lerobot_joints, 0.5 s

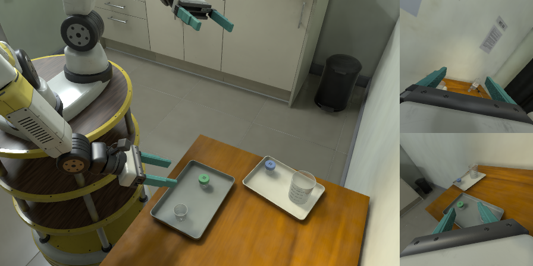R joints 39 35 18 137 115 37 -3, 562 -142 149, 63 55 -55, 65 -76 -1, 62. L joints 26 1 -6 142 107 67 45, 549 185 439, 84 -53 -7, -49 -82 29, 110. Camera 880 -636 854, -30 66 -69, 91 42 1
{"right_j1.pos": 39.3, "right_j2.pos": 34.6, "right_j3.pos": 18.1, "right_j4.pos": 137.2, "right_j5.pos": 115.3, "right_j6.pos": 37.4, "right_j7.pos": -3.0, "right_grip.pos": 57, "left_j1.pos": 25.7, "left_j2.pos": 0.9, "left_j3.pos": -5.5, "left_j4.pos": 141.6, "left_j5.pos": 107.0, "left_j6.pos": 66.5, "left_j7.pos": 45.3, "left_grip.pos": 100}

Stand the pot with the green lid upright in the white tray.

{"right_j1.pos": 16.3, "right_j2.pos": 43.2, "right_j3.pos": 12.0, "right_j4.pos": 133.9, "right_j5.pos": 149.6, "right_j6.pos": 36.2, "right_j7.pos": -18.7, "right_grip.pos": 57, "left_j1.pos": 25.7, "left_j2.pos": 0.9, "left_j3.pos": -5.6, "left_j4.pos": 141.6, "left_j5.pos": 106.9, "left_j6.pos": 66.6, "left_j7.pos": 45.3, "left_grip.pos": 100}
